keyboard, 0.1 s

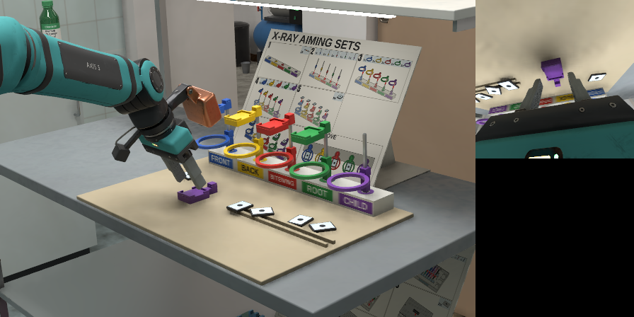R -114 493 1423, 35 88 31, -66 0 75, 51. Camera 545, -1 31 95, 100 4 0

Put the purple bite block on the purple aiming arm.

> f7
